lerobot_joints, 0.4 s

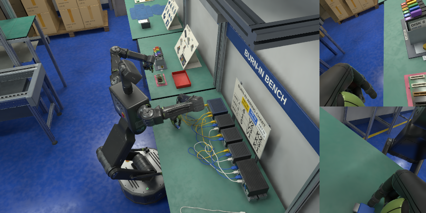R joints 98 25 -126 106 -57 81 75, 292 -165 29, -2 -30 -96, -100 6 0, 7, tips 15 30 125, 16 59 126, 7 44 64, -10 41 57, -22 41 53. L joints 125 64 -129 118 -111 101 -38, 427 405 171, 17 0 -99, 1 -100 0, 9, tips 15 -30 124, 15 -64 125, 6 -43 74, -10 -41 66, -21 -39 60. Torso joints 386. Base. Camera -420 -1200 1498, 35 62 -70, 83 -55 -8
{"right_j1.pos": 97.8, "right_j2.pos": 24.6, "right_j3.pos": -126.0, "right_j4.pos": 105.6, "right_j5.pos": -56.5, "right_j6.pos": 80.8, "right_j7.pos": 75.1, "right_grip.pos": 7, "right_thumb_x.pos": 14.9, "right_thumb_y.pos": 29.9, "right_thumb_z.pos": 124.7, "right_index_x.pos": 15.5, "right_index_y.pos": 59.2, "right_index_z.pos": 125.8, "right_middle_x.pos": 6.8, "right_middle_y.pos": 43.8, "right_middle_z.pos": 64.3, "right_ring_x.pos": -10.1, "right_ring_y.pos": 40.6, "right_ring_z.pos": 57.5, "right_little_x.pos": -21.7, "right_little_y.pos": 41.1, "right_little_z.pos": 52.6, "left_j1.pos": 124.9, "left_j2.pos": 64.4, "left_j3.pos": -128.6, "left_j4.pos": 118.2, "left_j5.pos": -111.0, "left_j6.pos": 100.7, "left_j7.pos": -38.0, "left_grip.pos": 9, "left_thumb_x.pos": 15.0, "left_thumb_y.pos": -29.8, "left_thumb_z.pos": 124.4, "left_index_x.pos": 15.4, "left_index_y.pos": -64.4, "left_index_z.pos": 125.3, "left_middle_x.pos": 5.8, "left_middle_y.pos": -43.1, "left_middle_z.pos": 73.7, "left_ring_x.pos": -10.3, "left_ring_y.pos": -40.7, "left_ring_z.pos": 66.4, "left_little_x.pos": -21.0, "left_little_y.pos": -39.1, "left_little_z.pos": 59.8, "t1.pos": 385.9, "forward.pos": 0.0, "left.pos": 0.0, "turn_left.pos": 0.0}

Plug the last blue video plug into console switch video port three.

{"right_j1.pos": 96.7, "right_j2.pos": 13.6, "right_j3.pos": -120.2, "right_j4.pos": 97.2, "right_j5.pos": -50.8, "right_j6.pos": 83.3, "right_j7.pos": 78.9, "right_grip.pos": 0, "right_thumb_x.pos": 17.0, "right_thumb_y.pos": 41.0, "right_thumb_z.pos": 121.6, "right_index_x.pos": 17.8, "right_index_y.pos": 47.8, "right_index_z.pos": 121.8, "right_middle_x.pos": 6.8, "right_middle_y.pos": 44.3, "right_middle_z.pos": 63.1, "right_ring_x.pos": -10.2, "right_ring_y.pos": 41.3, "right_ring_z.pos": 56.9, "right_little_x.pos": -21.5, "right_little_y.pos": 41.8, "right_little_z.pos": 51.2, "left_j1.pos": 124.9, "left_j2.pos": 64.4, "left_j3.pos": -128.6, "left_j4.pos": 118.2, "left_j5.pos": -111.0, "left_j6.pos": 100.7, "left_j7.pos": -38.0, "left_grip.pos": 9, "left_thumb_x.pos": 14.8, "left_thumb_y.pos": -29.6, "left_thumb_z.pos": 124.5, "left_index_x.pos": 15.1, "left_index_y.pos": -64.2, "left_index_z.pos": 125.2, "left_middle_x.pos": 5.7, "left_middle_y.pos": -43.2, "left_middle_z.pos": 73.8, "left_ring_x.pos": -10.3, "left_ring_y.pos": -40.6, "left_ring_z.pos": 66.4, "left_little_x.pos": -20.7, "left_little_y.pos": -39.1, "left_little_z.pos": 60.0, "t1.pos": 385.9, "forward.pos": 0.0, "left.pos": 0.0, "turn_left.pos": 0.0}
